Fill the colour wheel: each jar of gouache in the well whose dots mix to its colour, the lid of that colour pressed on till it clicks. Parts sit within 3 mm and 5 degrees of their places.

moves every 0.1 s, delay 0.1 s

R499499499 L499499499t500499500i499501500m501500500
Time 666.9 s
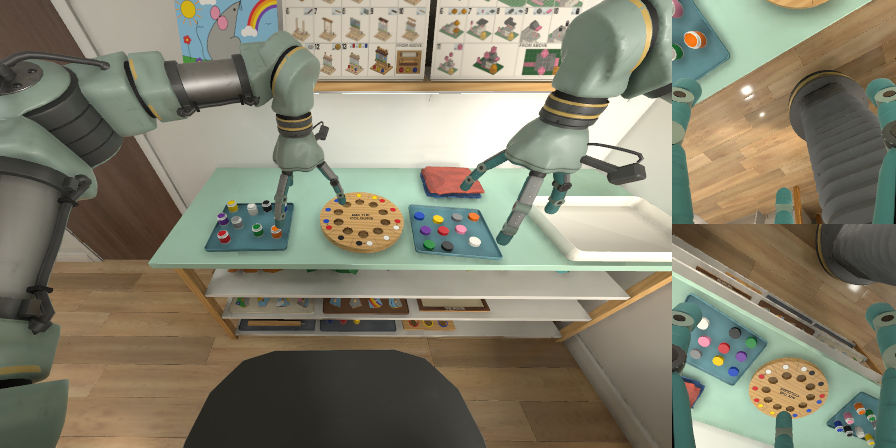C544 R574567329500600500400500499142t500418647i571541647m429541647e624533286 L481579351500600500600500501142t500582647i571459647m429459647e420524315

L492500495t500491500i492505500m508505500
L481503489500499500500t500488500i490506500m510506500
L465506482t500489500i490505500m510506500
R498498498 L452509475500498499500t500492500i491505500m509505500
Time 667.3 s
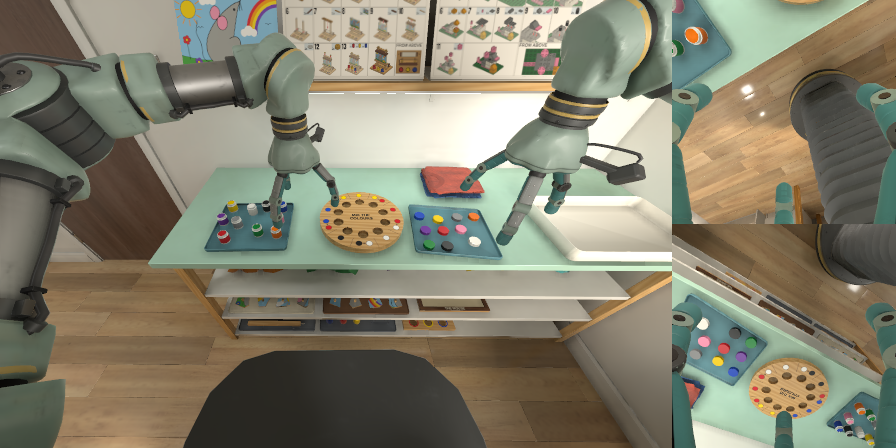C544 R574567329500600500400500499142t500418647i571541647m429541647e623533286 L478580349500600500600500501128t500572647i562464647m438464647e418524315

L444510471500497499500t500494500i490505500m510506500
L441511469500497500500t500495500i490506500m510506500
L441511469500497500500t500495500i491506500m510505500
L442512469t500493500i490506500m510506500
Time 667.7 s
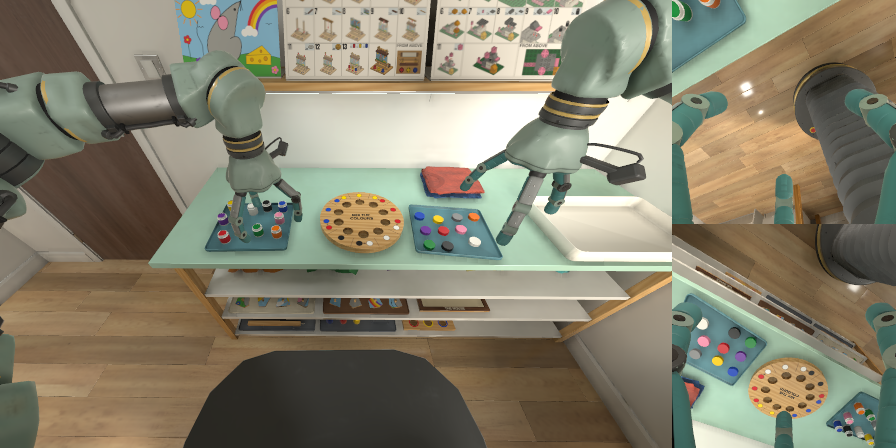C544 R574567329500600500400500499142t500418647i571541647m429541647e624533286 L460584340500600500600500504105t500564647i551470647m449471647e400527308

L442512469500497500500t500492500i490506500m510506500
L442512469t500492500i490506500m510506500
L441512470499497501500t500492500i490506500m510506500
L441513470t500491500i489506500m510506500
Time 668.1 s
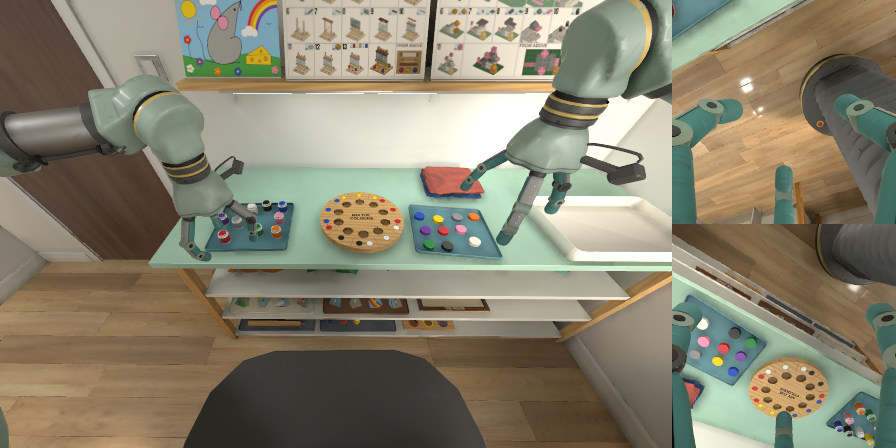C544 R574567329500600500400500499142t500418647i571541647m429541647e624533286 L439588329501600501600499507082t500555647i540477647m460477647e381531294

L442513470500497500500t500491500i489506500m511506500
L442513469500497500500t500489500i489506500m510506500
L442513469500497500500t500488500i495503500m505503500
L442514469t500488500i496502500m504502500
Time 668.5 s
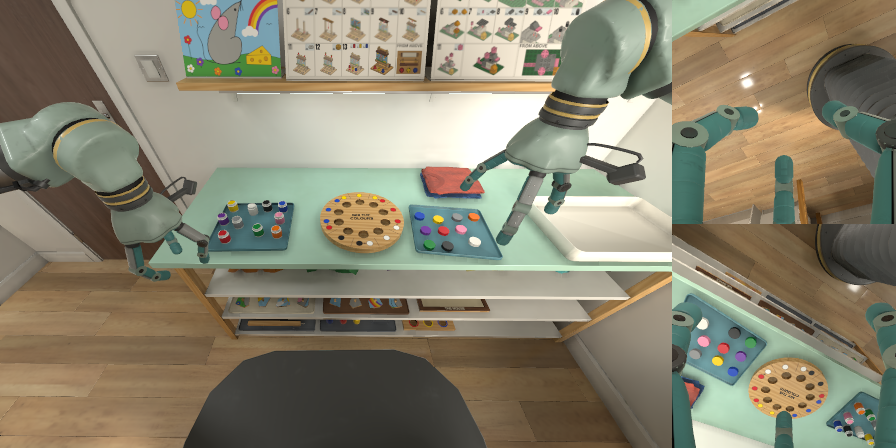C544 R574567329500600500400500499142t500418647i571541647m429541647e624533286 L419593319501600501599499511055t500543647i528484647m472484647e366537277

L443515470500498501500t500491500
L444515470500497501500t500488496i482510493m518510493
L444515470t500496500i499501500m501501500
L443515470499497500500t500488496i487508494m513508494
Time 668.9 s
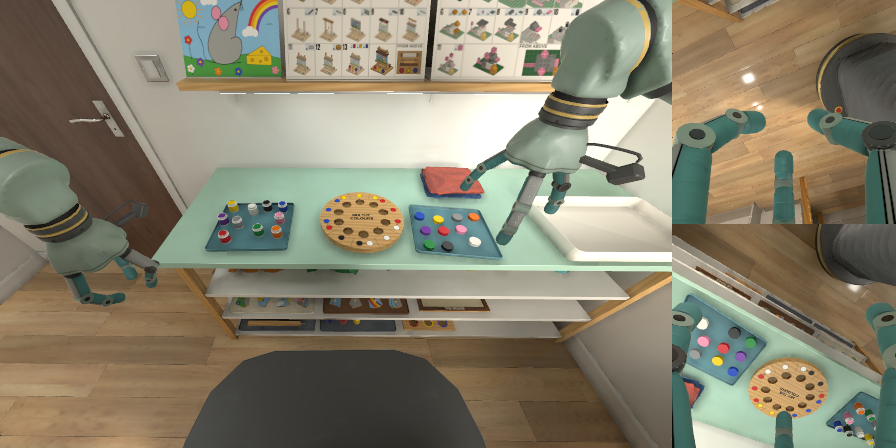C544 R574567329500600500400500499142t500418647i571541647m429541647e624533287 L399599309501600501599499513032t500529645i519489645m481489645e356545256

L443517470499497500500t500501502i508496503m492496503
L443517470500497501500
L444519470500497501500t500505502
L445519471i504497501
